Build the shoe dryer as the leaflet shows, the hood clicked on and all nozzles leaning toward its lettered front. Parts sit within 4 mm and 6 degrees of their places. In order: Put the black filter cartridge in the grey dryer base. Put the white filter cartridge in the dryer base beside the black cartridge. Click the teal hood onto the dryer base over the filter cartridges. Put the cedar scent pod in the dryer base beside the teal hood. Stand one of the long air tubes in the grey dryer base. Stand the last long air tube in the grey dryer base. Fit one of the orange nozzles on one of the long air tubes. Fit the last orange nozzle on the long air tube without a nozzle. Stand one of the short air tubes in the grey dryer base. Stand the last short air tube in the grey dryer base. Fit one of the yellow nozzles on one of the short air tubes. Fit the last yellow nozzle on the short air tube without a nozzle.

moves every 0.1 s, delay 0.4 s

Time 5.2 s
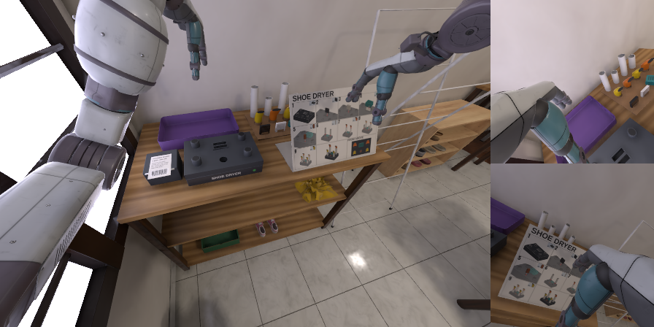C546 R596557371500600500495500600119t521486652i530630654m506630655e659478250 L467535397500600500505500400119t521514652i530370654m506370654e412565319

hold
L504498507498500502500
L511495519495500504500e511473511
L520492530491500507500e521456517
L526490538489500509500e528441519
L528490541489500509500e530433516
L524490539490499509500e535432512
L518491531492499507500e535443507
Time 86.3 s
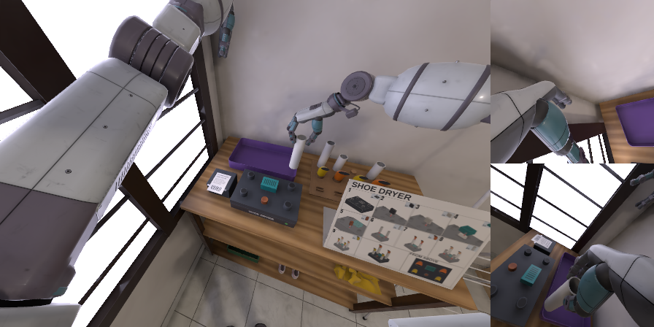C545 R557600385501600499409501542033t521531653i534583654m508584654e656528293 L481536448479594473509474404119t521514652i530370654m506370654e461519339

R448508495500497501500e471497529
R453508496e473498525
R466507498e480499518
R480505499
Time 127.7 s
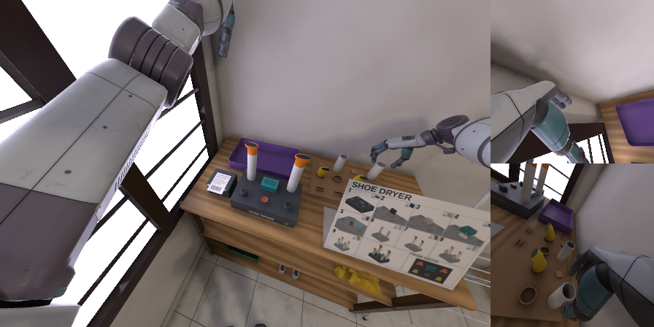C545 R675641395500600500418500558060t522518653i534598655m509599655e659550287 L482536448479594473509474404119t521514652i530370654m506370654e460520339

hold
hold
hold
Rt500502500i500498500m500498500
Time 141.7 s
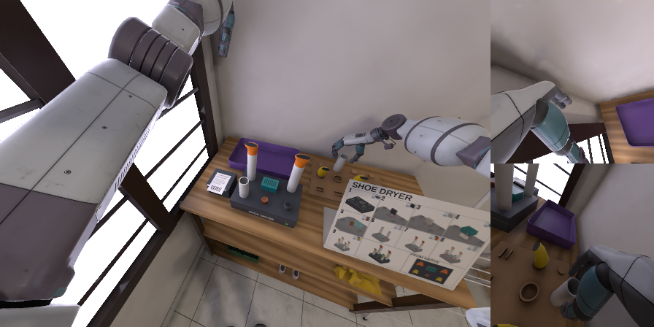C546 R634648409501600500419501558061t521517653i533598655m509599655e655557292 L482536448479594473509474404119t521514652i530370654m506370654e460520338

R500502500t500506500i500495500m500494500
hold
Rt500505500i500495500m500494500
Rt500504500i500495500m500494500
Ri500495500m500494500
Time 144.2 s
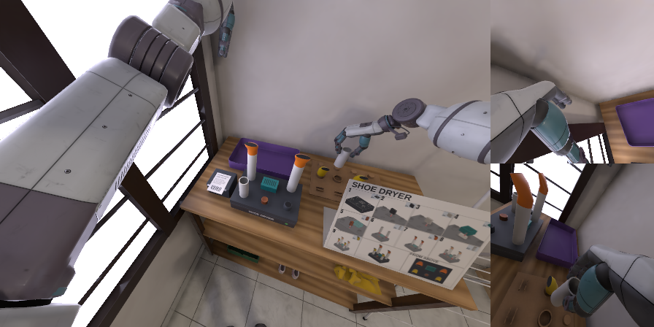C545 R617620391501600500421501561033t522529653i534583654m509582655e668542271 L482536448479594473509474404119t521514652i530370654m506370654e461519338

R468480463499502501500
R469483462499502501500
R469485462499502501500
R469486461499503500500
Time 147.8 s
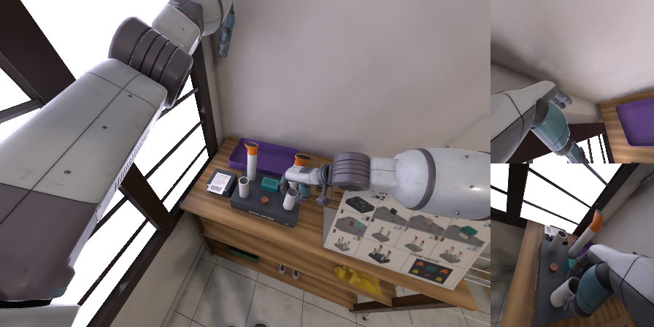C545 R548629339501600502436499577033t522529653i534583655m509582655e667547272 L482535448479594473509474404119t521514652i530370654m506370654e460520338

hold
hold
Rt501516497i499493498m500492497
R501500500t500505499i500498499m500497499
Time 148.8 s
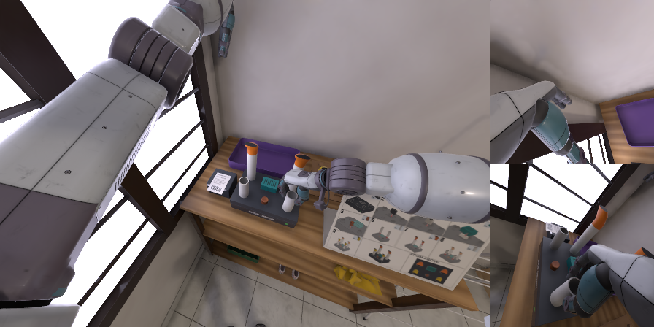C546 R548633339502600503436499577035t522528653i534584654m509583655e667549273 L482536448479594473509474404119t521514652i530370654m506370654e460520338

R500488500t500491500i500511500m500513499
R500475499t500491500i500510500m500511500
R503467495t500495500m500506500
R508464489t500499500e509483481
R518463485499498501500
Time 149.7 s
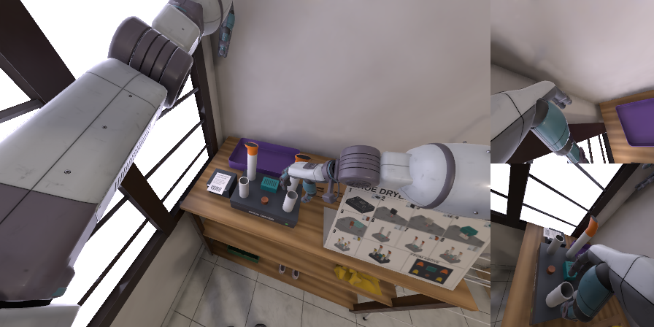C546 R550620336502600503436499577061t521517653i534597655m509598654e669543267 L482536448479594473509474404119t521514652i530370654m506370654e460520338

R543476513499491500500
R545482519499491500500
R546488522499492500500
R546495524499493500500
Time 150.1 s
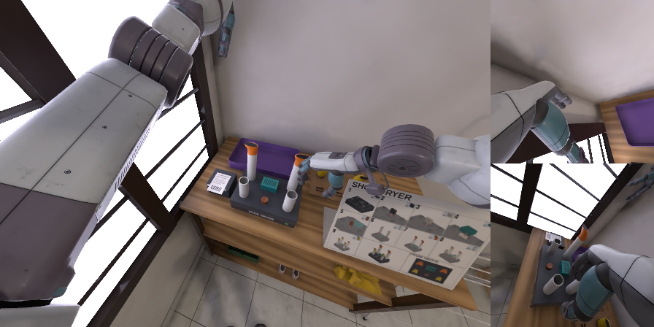C545 R563604332502600503430499571060t521517653i534598655m509598654e675538247 L482535448479594473509474404119t521514652i530370654m506370654e460520339

R546501526499493500500
R545506527499493500500
R543510528499493499500
R541514528500494499500
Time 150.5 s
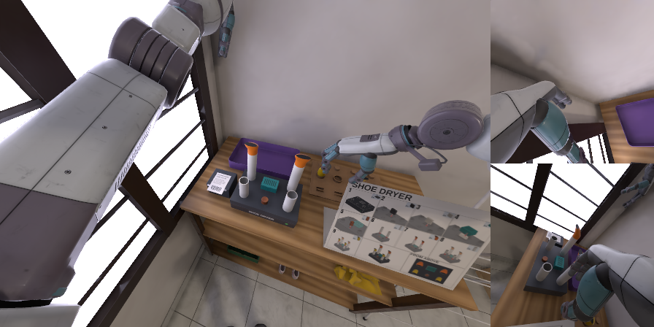C546 R582595339501600502421499561060t521517653i534598655m509598654e677537236 L482536448479594473509474404119t521514652i530370654m506370654e460520338

R540518527500494499500
R540521526500494499500
R539523525500494499500
R537525525500494499500e496501523
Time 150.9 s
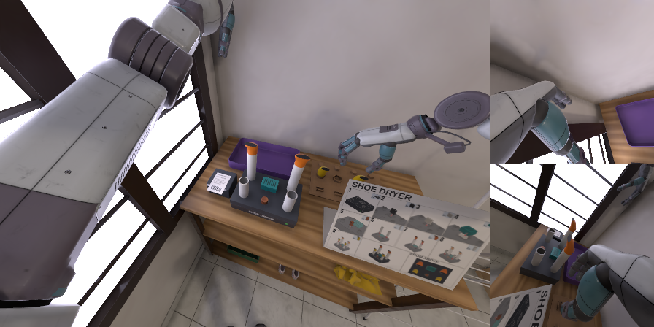C545 R602597350500600501415499552060t521517653i534598655m509598654e676537239 L482535448479594473509474404119t521514652i530370654m506370654e460520339

R536526525500494499500e494501528
R535527526500494499500e493503529
R534531523499494499500e492506530
R533533522500495499500e491508531
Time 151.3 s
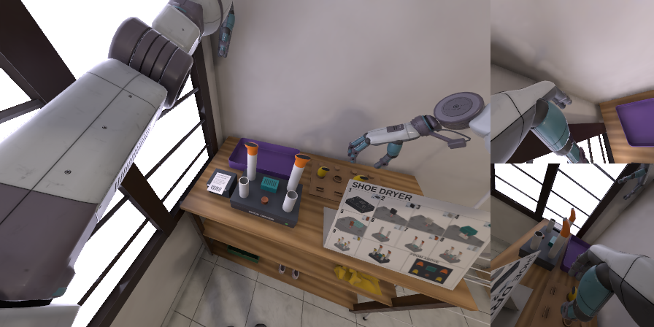C546 R619606362500600501410499544060t521517653i534598655m509598654e675539247 L482536448479594473509474404119t521514652i530370654m506370654e460520338

R531534522500497499500
R527535519
R521535513
R513529508
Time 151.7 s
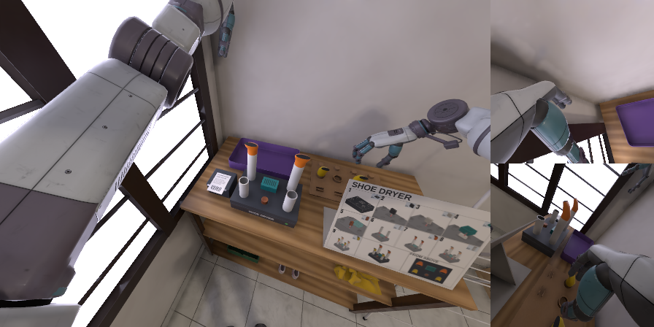C545 R634619373499600500406500535060t521517653i534598655m509598654e672540260 L482536448479594473509474404119t521514652i530370654m506370654e460520339

R506520504
R501511502501500499500
R500504500
hold
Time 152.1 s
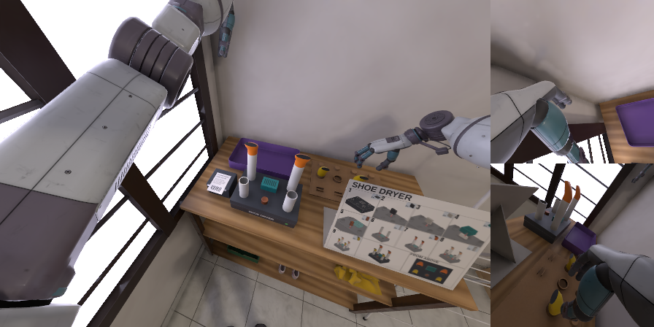C546 R646634381499600499405499532060t521517653i534598655m509598654e667545272 L482536448479594473509474404119t521514652i530370654m506370654e460520338

hold
hold
hold
R500510500500501500500t500501500m500499500
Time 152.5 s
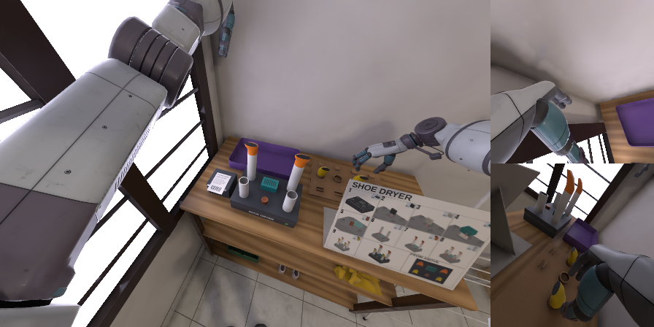C546 R648640382500600500405500532060t521517653i534598655m509598654e666547274 L482536448479594473509474404119t521514652i530370654m506370654e460520338

R500521501e497504506
R501526500500501500500
R501525501
R500525501
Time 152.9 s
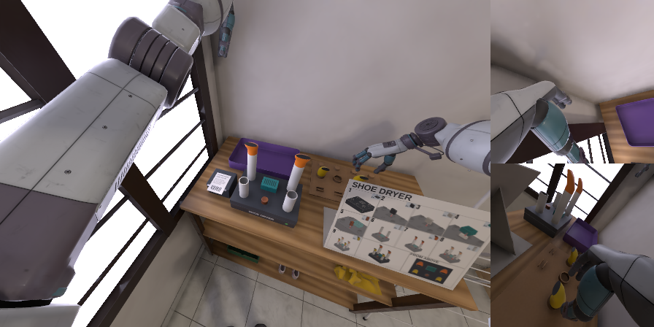C546 R648640382500600500405500532060t521517653i534598655m509598654e666547274 L482536448479594473509474404119t521514652i530370654m506370654e460520338

R500525500
R500522499
R500518500500500499500
R500510500
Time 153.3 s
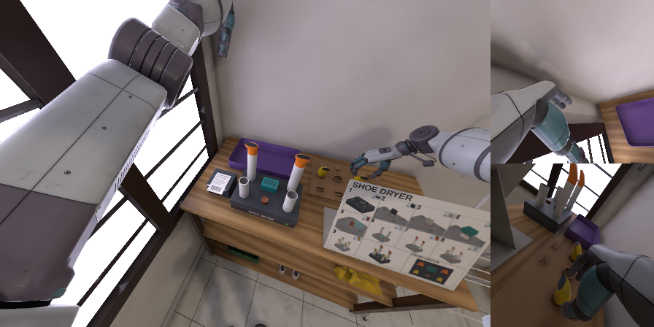C546 R648649382500600500406500534059t521518653i534598655m509598654e665550276 L482535448479594473509474404119t521514652i530370654m506370654e460520338

R500504499
hold
hold
Rt500502500i500498500m500498500
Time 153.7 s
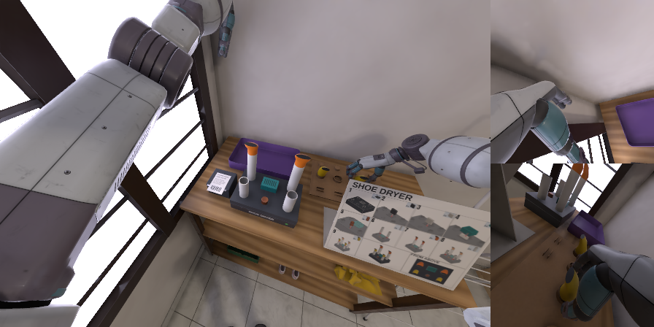C545 R648659382500600500406500534059t521518653i534598655m509598654e663555279 L482535448479594473509474404119t521514652i530370654m506370654e460520338

Rt500505500i500495500m500495500
hold
Rt500504500i500495500m500495500
Rt500504500i500495500m500495500
Ri500495500m500495500
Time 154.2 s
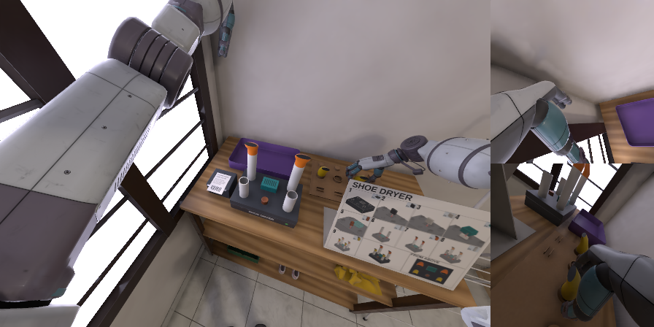C545 R648660382501600500406501534058t521518653i534597655m509597654e663555279 L482535448479594473509474404119t521514652i530370654m506370654e460520338

Rt500504500i500495500m500495500
Rt500504500i500495500m500495500
Rt500504500i500495500m500495500
Rt500504500i500495500m500495500
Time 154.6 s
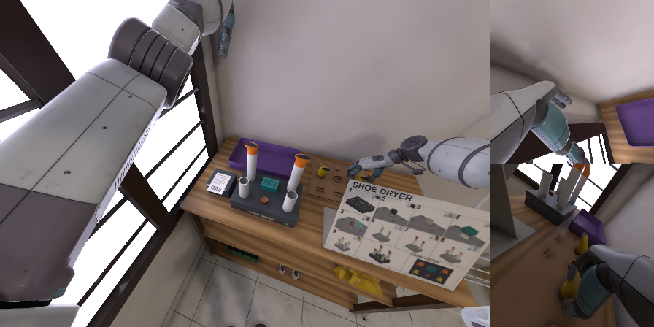C546 R648660382501600500406501534047t522524653i534591655m509591654e663555279 L482535448479594473509474404119t521514652i530370654m506370654e460520338

Rt500499500i500495500m500501500
Rt500506499i499497499m500497499
Rt501514497i499495498m500494497
Rt501518496i499494498m500492497
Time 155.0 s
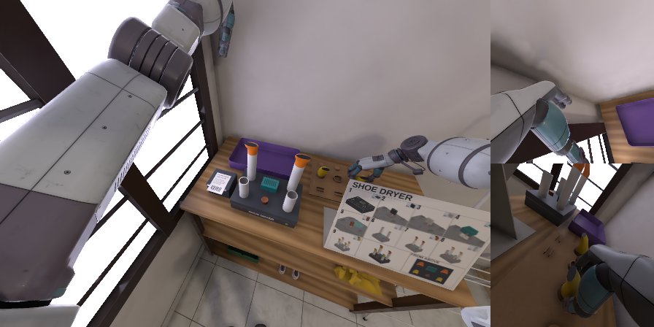C546 R648660382501600500406501534037t522527653i534585655m509585655e663555279 L482535448479594473509474404119t521514652i530370654m506370654e460520338

R500499500t501513497i499495498m500495498
R500491500t501513498i499494499m500494499
R499481500e503489496
R496472500t501514498i499493499m500493498
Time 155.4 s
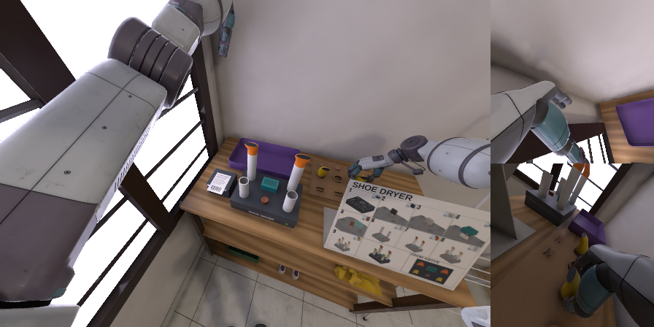C546 R648660382501600500406501534035t522528653i534583654m509584654e663555279 L482535448479594473509474404119t521514652i530370654m506370654e460520338

R490467500
R480465499t501514497
R472461501500500501500t501515496m499492497
R466461502
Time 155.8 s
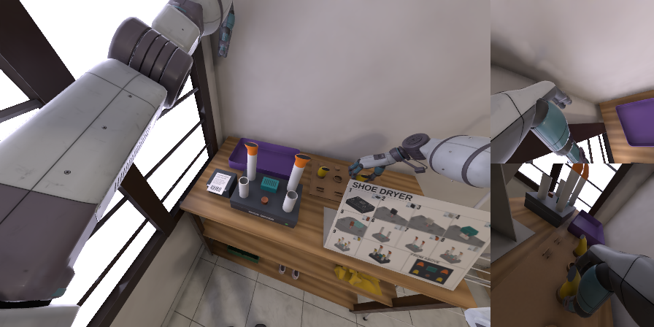C546 R648656382501600500406501534034t522529653i534583655m509584655e664553278 L481536448479594473509474404119t521514652i530370654m506370654e460520338

R463464500t501516496i499492498e504486494
R460466499t501518496i499491498m500491497e503486496
R459467499
R459468500
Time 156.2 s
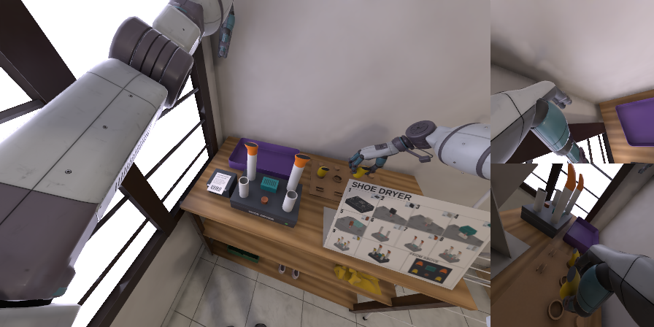C546 R640641383501600500406501534034t522529653i534583655m509584654e666547273 L482536448479594473509474404119t521514652i530370654m506370654e460520338

R458469499
R457471498
R456472498e497491507
R456473498e496490509
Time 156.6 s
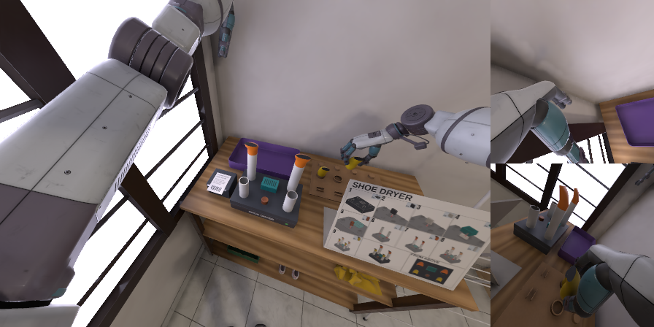C546 R623625382501600500406501534033t522529653i534583655m509584654e668541271 L482535448479594473509474404119t521514652i530370654m506370654e460520338

R455473498500501501500e496491509
R454476496
R454476496
R454476496
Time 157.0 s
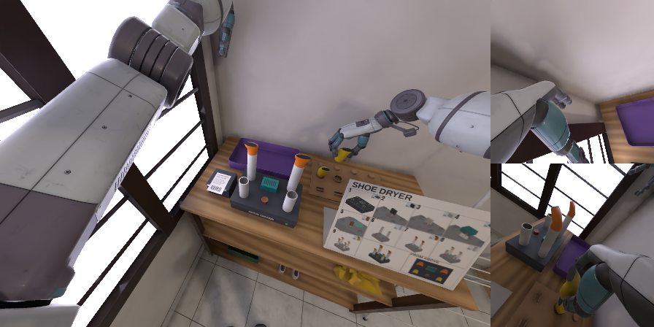C546 R604612381501600500406501534033t522529653i534583655m509584654e667538272 L482536448479594473509474404119t521514652i530370654m506370654e460520338

R453478494e491490517
R453479493e491489517
R452480492e490490518
R452484490e489492518
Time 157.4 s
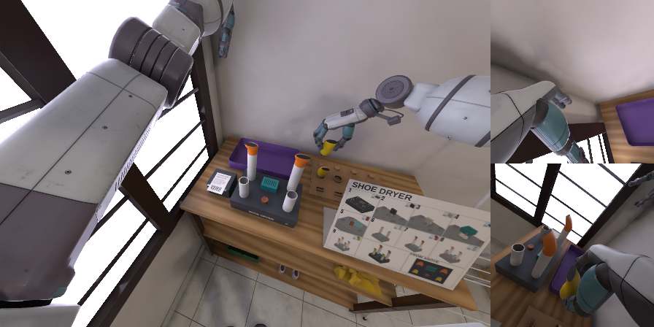C546 R584601380501600500406501535033t522529653i534583655m509584654e665535277 L482536448479594473509474404119t521514652i530370654m506370654e460520338

R451484489e487491520
R451488487e486490520
R451493484e485491521
R452494483
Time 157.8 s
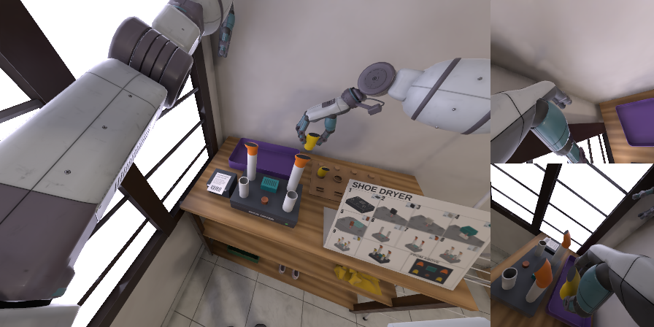C545 R564592376501600500406501535033t522529653i534583655m509584654e661531284 L482536448479594473509474404119t521514652i530370654m506370654e460520338

R452499481
R453505480e482494522
R454509480e481494523
R456517481e479498524
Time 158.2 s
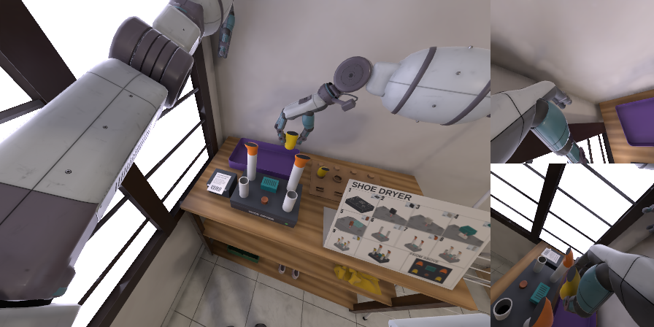C545 R542587371501600500406501535033t522529653i534583655m509584654e655527294 L482536448479594473509474404119t521514652i530370654m506370654e461519338

R458526484
R463532490500501501500
R469540493
R478543497e481516519
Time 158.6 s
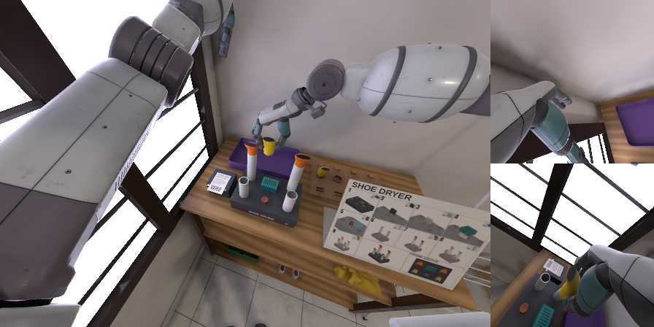C546 R522588362501600500406501535033t522529653i534583655m509584654e647524303 L482535448479594473509474404119t521514652i530370654m506370654e460519338

R486540500
R493531500
R497521500
R500512500
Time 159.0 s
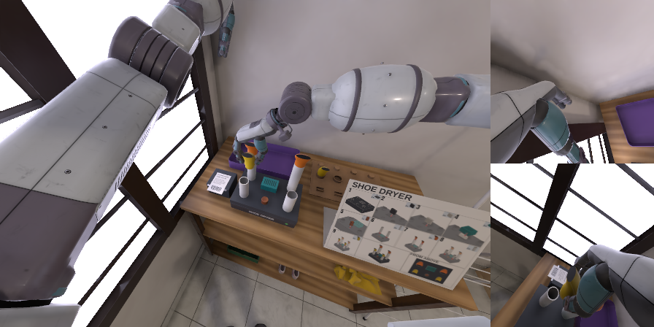C545 R505602357501600500406501535033t522529653i534583655m509584654e637528314 L482536448479594473509474404119t521514652i530370654m506370654e461520339

R500505500
R500502500
hold
hold
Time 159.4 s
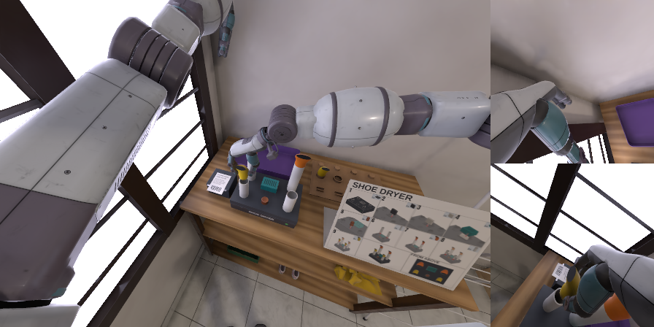C546 R501615356500600500406500535033t522529653i534583655m509584654e633534318 L482535448479594473509474404119t521514652i530370654m506370654e460520338

hold
hold
R501503498500499500500
R502506496t502518496
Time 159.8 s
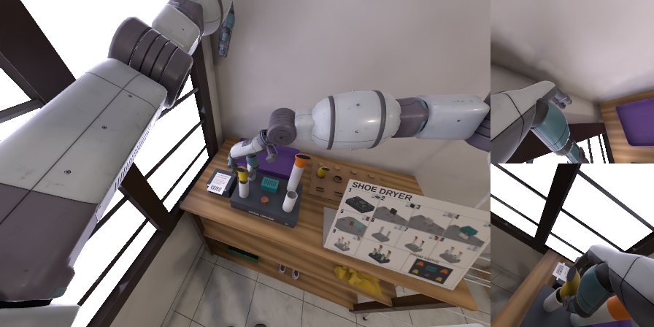C545 R501617356500600500406500535033t522529653i534583655m509584654e633535319 L482535448479594473509474404119t521514652i530370654m506370654e460520338

R502507497
R501506499
R500508500
R500510500
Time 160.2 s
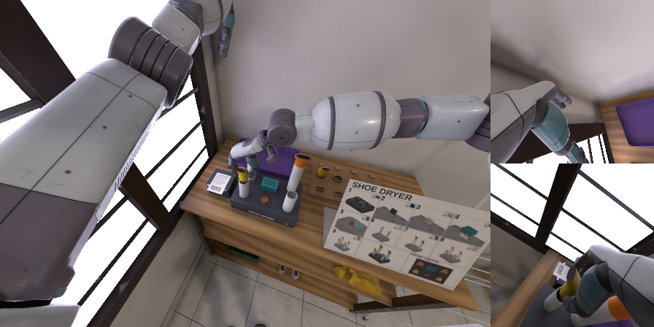C545 R501618356500600500406500535033t522529653i534583655m509584654e633535318 L482535448479594473509474404119t521514652i530370654m506370654e460520338

R500511500
R500510500e498502501
R500506500
hold
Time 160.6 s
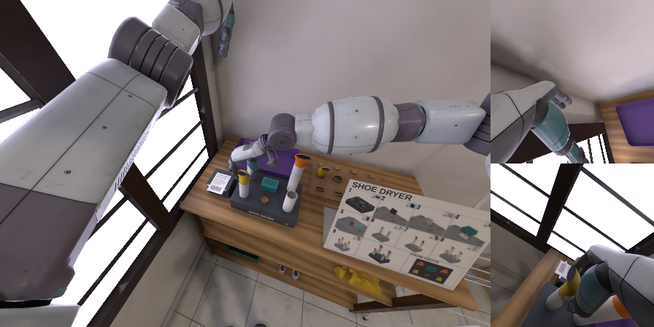C546 R501621355500600500406500535033t522529653i534583655m509584654e633537318 L482535448479594473509474404119t521514652i530370654m506370654e460520338

hold
hold
R500501500t502514497i499493498m500493498
R500500500t501505499i500498499m500498499
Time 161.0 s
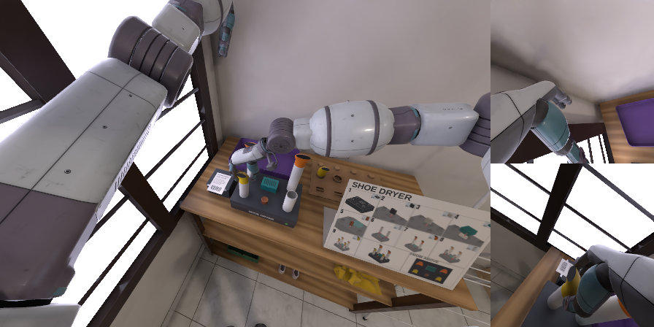C546 R501624356500600500406500535033t522529653i534583655m509584654e632538319 L482535448479594473509474404119t521514652i530370654m506370654e460519338

Rt500499500i500501500m500501500
hold
Rt500499500i500501500m500501500
Ri500501500m500501500
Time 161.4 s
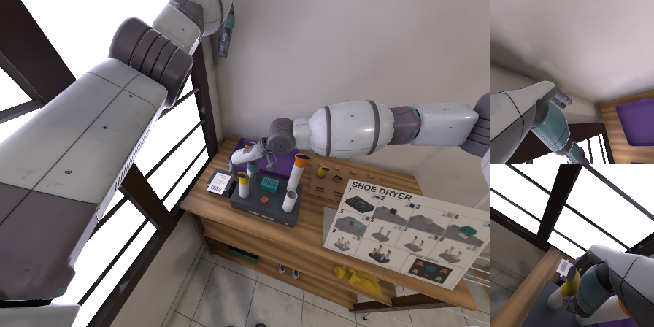C546 R501624355500600500406500535034t522529653i534583655m509584654e632538319 L482536448479594473509474404119t521514652i530370654m506370654e460520338

Rt500497500i500503500m500503500
R500498500t500493500i500509500m500508500
R500487500t500490500i499511500m500510500
R500474500t500493500i499509500m500509500
R500467500t500497500
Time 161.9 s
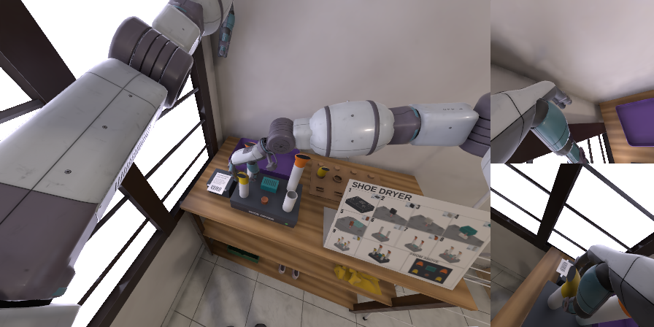C545 R501624355500600500406500535038t522527653i534585655m509586654e632538319 L482536448479594473509474404119t521514652i530370654m506370654e460520338

R500465500499500500500i500502500e502481497
R503464501e504479495
R508462502e508481492
R520462504e517485484
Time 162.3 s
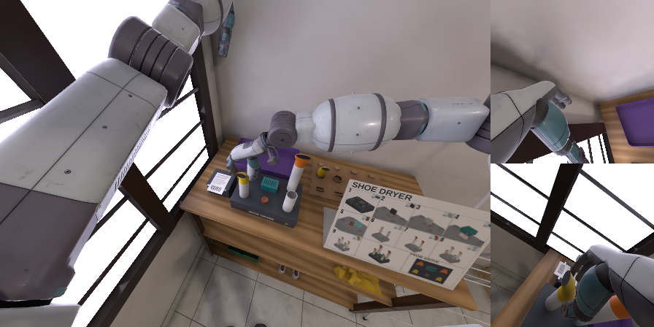C546 R501617355500600500406500535058t522518653i533596655m509597655e633536318 L482536448479594473509474404119t521514652i530370654m506370654e460520338

R533463508e524488476
R542467513e527492472
R547475515500499500500e526497472
R549487518e523502474
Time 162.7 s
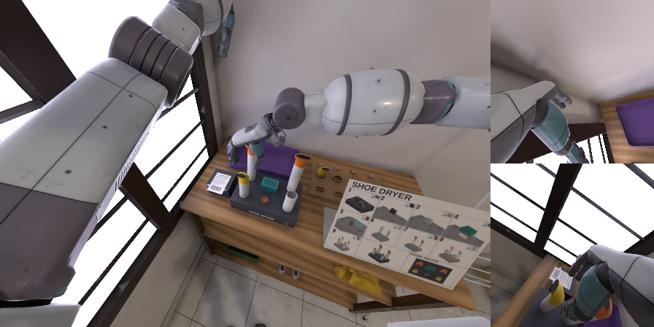C545 R504601356500600499406500535059t522518653i533597655m509598655e636527315 L482536448479594473509474404119t521514652i530370654m506370654e461519338

R549492522
R549501523
R549510522
R548515522e513510483
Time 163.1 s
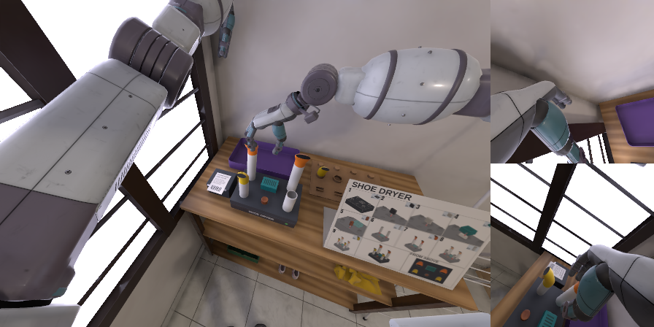C545 R522588362500600500406500534059t522518653i533597655m509598655e647524304 L482536448479594473509474404119t521514652i530370654m506370654e460520339

R547517521e510508486
R546522520500499499500e509510487
R546524519e507511490
R544525519e506510491
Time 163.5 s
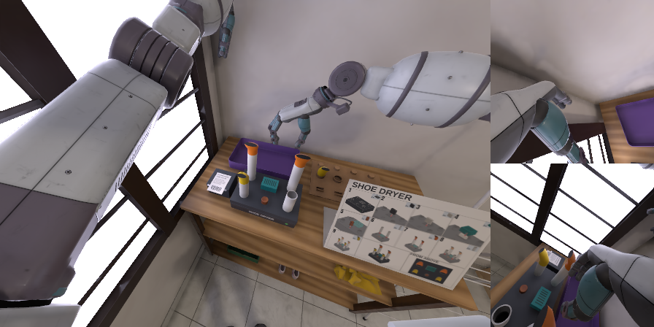C545 R544590372499600500406500534059t522518653i533597655m509598655e655528294 L482536448479594473509474404119t521514652i530370654m506370654e460520338

R544528518e505511493
R544529518e503511495
R543529517e502510496
R542530516501500499500e501510498
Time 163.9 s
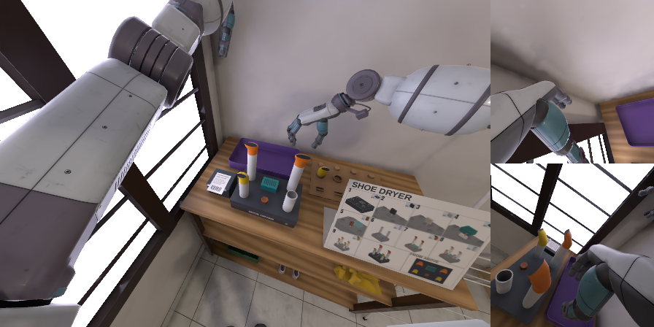C546 R564599380499600499405500533059t522518653i533597655m509598655e659533288 L482535448479594473509474404119t521514652i530370654m506370654e460520338

R541533515e499512501
R539535514e498513503
R538534515e497512505
R534538512e495514507
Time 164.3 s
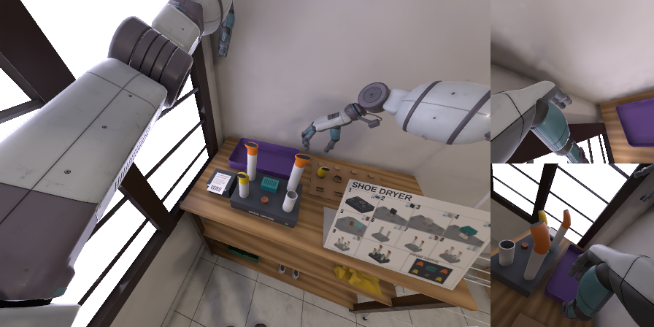C546 R583612388499600499405500533059t522518653i533597655m509598655e661538286 L482535448479594473509474404119t521514652i530370654m506370654e460520338

R527537510e495514507
R517529507501500499500
R508524501
R502511501
